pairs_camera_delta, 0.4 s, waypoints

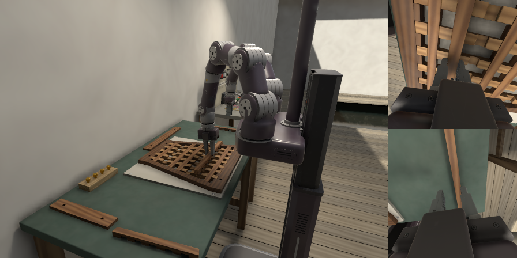R 245 -106 1635, -1 95 33, 39 -30 87, 34. L 79 115 1176, 9 95 29, -92 -4 39, 21. Base. Camera 566, 1 -94 -33

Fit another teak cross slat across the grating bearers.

R: position x=+0 y=+0 z=+0 rotation rx=+0.0 ry=+0.0 rz=+0.1 | L: position x=+2 y=+1 z=-2 rotation rx=+0.2 ry=-0.1 rz=+0.0 grip=-21 | base forward=+0 left=+0 turn_left=+0.0
